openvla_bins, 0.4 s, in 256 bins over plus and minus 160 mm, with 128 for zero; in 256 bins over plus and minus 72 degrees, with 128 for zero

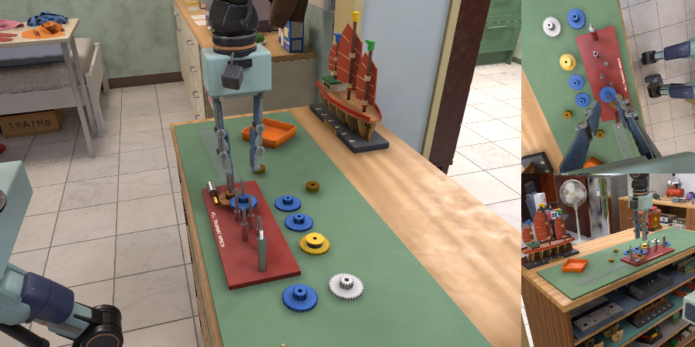R -33 -24 710, 2 86 50, -96 15 -21, 34. Base. Camera 465, -2 -86 -51

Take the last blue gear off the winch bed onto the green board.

129 157 146 128 128 128 63 128 128 128
